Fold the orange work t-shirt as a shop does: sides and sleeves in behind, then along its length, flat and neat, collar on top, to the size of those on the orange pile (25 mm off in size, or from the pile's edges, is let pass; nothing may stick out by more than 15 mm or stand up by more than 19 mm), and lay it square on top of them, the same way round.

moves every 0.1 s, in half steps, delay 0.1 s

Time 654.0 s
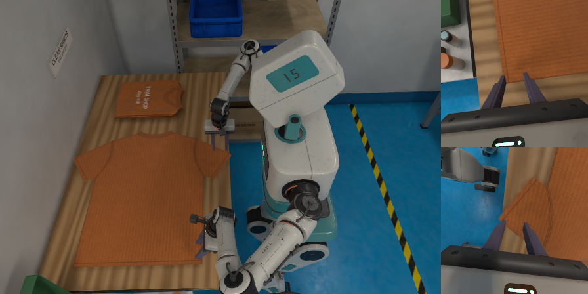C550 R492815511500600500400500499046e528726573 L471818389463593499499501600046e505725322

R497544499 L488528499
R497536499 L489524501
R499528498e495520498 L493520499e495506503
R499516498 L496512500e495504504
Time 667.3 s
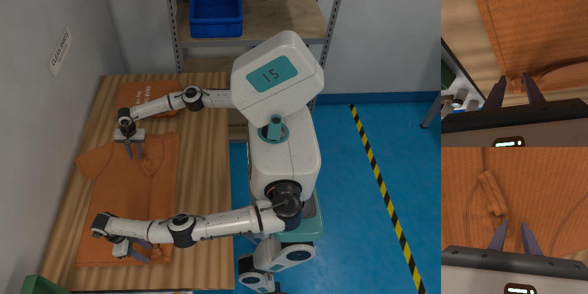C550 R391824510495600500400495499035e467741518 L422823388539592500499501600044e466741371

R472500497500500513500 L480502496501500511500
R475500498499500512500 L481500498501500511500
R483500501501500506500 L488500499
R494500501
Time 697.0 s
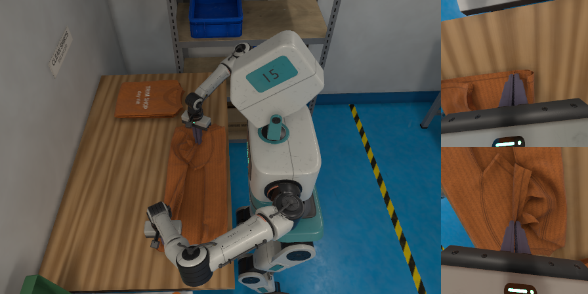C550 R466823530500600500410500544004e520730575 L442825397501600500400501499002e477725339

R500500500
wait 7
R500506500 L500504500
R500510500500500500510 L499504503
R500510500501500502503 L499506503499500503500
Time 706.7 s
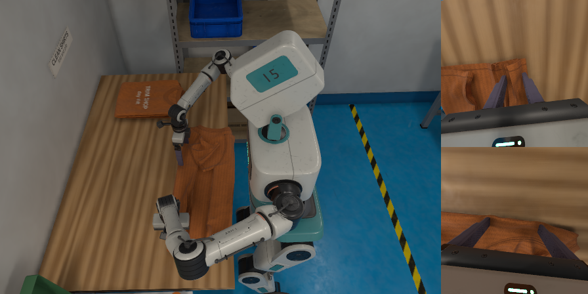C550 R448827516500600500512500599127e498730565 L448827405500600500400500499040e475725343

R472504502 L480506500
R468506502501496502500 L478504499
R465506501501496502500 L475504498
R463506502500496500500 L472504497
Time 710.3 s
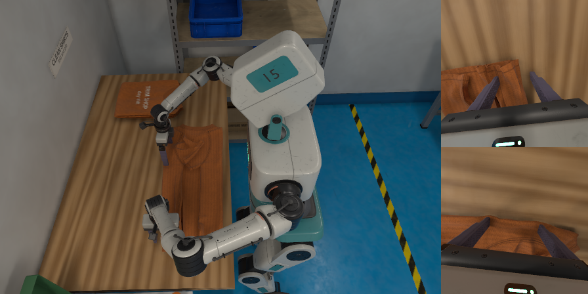C550 R429827516500600500505500600127e487732556 L439827405500600500400500499081e473728346

L486508498
L479506497499500503500
L475506498
L473508499
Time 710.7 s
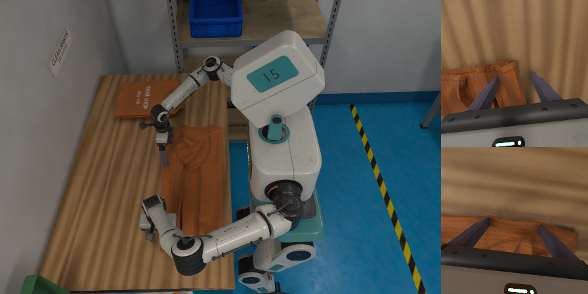C550 R429827516500600500505500600127e487732556 L436827405501600500400501498081e472728347

L473508499
L475506498
L481506498
hold
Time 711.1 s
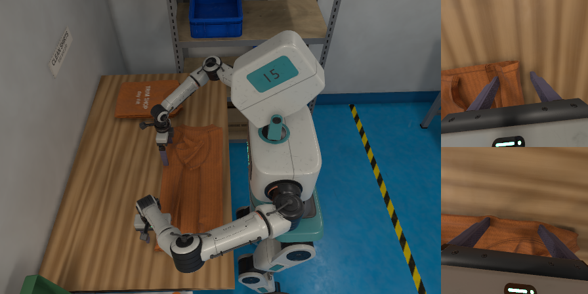C550 R429827516500600500505500600127e487732556 L431827405501600500400501499081e471729349

hold
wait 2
R499484503500492500494 L496484500
R499458503500484500490 L496462500
R500450500498482501500 L497456499
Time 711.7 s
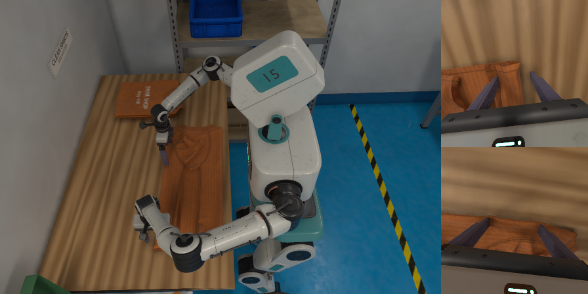C550 R429826517500600500502500600127e487731556 L430826405500600500400500499081e471729349

R502454499500480500481 L502460499
R503468501500474500500 L502470499
R505478502500468500492 L500478500
R512482503500464500500 L503482501
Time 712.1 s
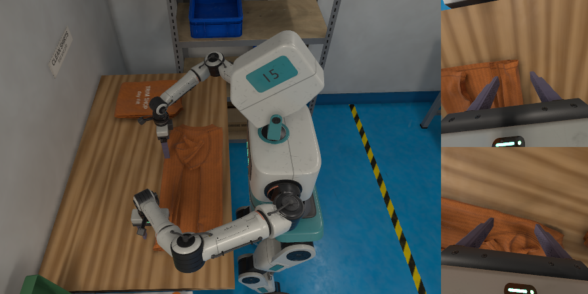C550 R430816517500600500485500599108e489728558 L430817404499600500400499499081e473724347

R520482504500464500491 L506482499
R528484507500466500500 L508484498
R533486509500466500491 L508486498
R540488510500466500500 L509488500
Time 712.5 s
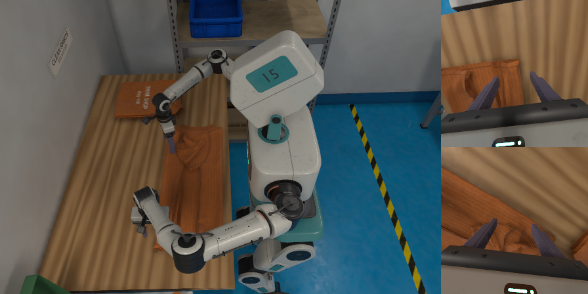C550 R434812518499600500459500591091e493727561 L431813404499600500400499499081e473722346

R545488512500466500490 L511488499
R551490514499464498500 L514490498
R555492514499464498490e543492526 L514492498
R562494515500466500500 L514492498
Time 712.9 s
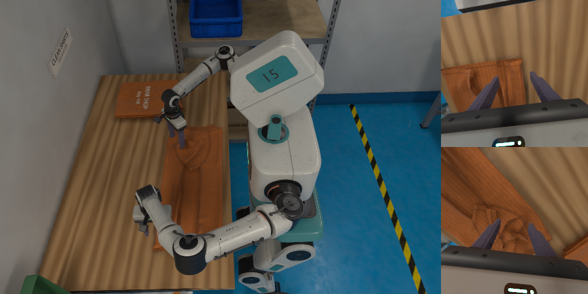C550 R444809520499600499436500576072e502726567 L434810404499600500400499499081e474720344

R568496517502466499488 L517494499
R570498518501466497500 L519496498
R566498518499468498500 L517498499e506488493
R543498511499480498500 L511500499
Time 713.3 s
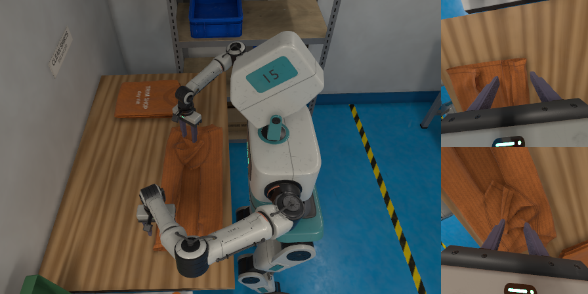C550 R459808524499600500417500556050e514727573 L438809403499600500400499499081e476720342

L504500498498500501500
R500502500
hold
R501504502500500500494
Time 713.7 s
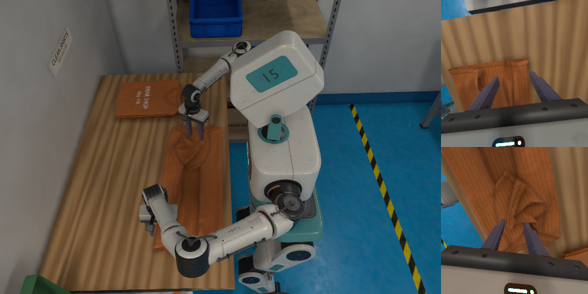C550 R464808525500600499413500549050e519727575 L439809403499600499400499499081e476718342

R508520507500492500500
R515536513502486499490
R516542515503484501500
R513540514501482502500
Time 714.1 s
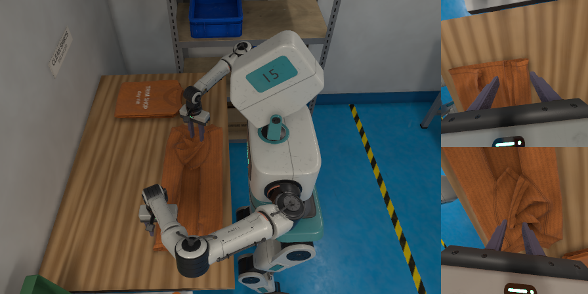C550 R466813527500600500409500542040e521729576 L439809403499600499400499499081e476718342

R510534511500482500500
R505530506500484500500
R503528503500490500500
R501524502
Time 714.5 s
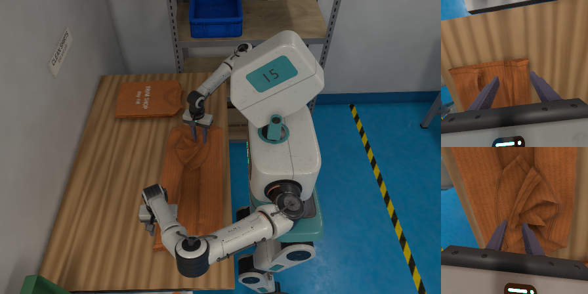C550 R468820529500600500405500531040e522730576 L439809403499600499400499499081e476718342

R500520500
R500518500
hold
hold
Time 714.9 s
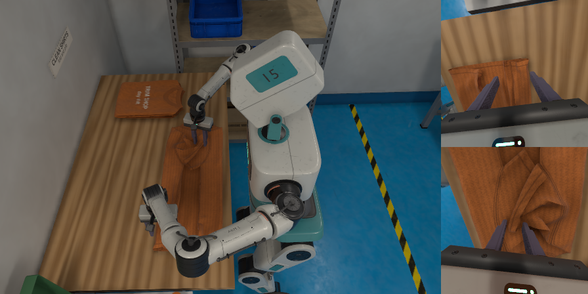C550 R468825529500600500405500530040e521731576 L439809403499600499400499499081e476718342

hold
R502500499500500500492
R502500499500500500486
R504500498
R504500498500500500479
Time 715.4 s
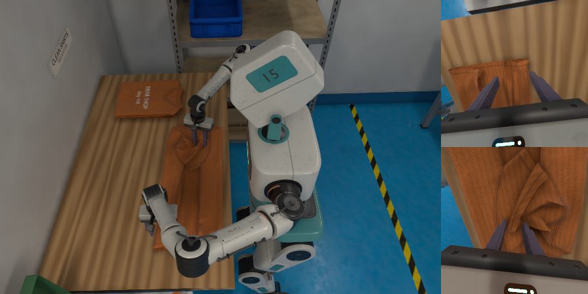C550 R468825529500600500405500530040e521731576 L439809403499600499400499499081e476718342

R504500498
R504500498500498500492
R504500498
R504500498500500500497
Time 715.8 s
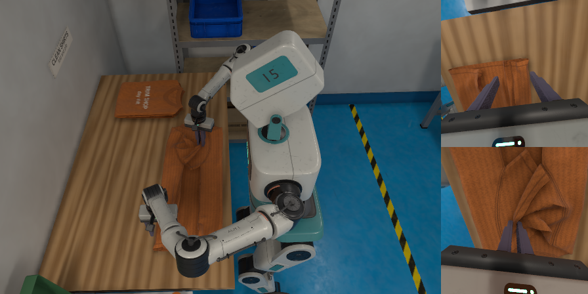C550 R469825529500600500404500529011e521731576 L439809403499600499400499499081e476718342

R504500498
R504500498500500500495
R504500498
hold
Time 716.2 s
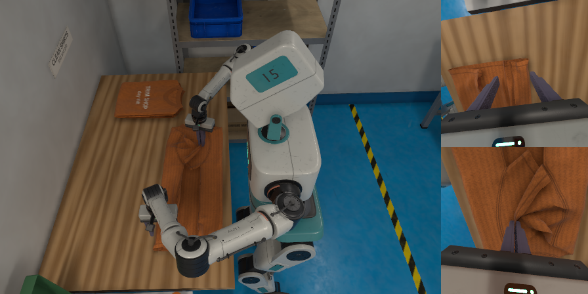C550 R470825528500600500404500529003e522731576 L439809403499600499400499499081e476718342

R502500499
hold
hold
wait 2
R504486498498502501500
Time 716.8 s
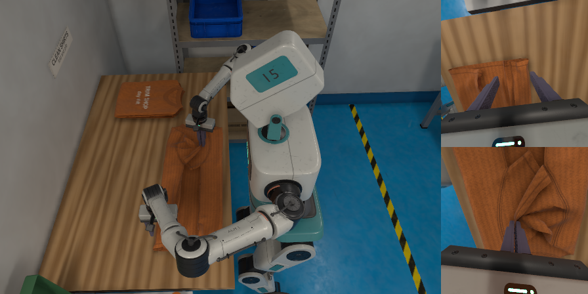C550 R470825528500600500404500529003e522731576 L439809403499600499400499499081e476718342

R506474495498504501500
R509476491500504500500
R512484492499504498500
R510492493499508498500
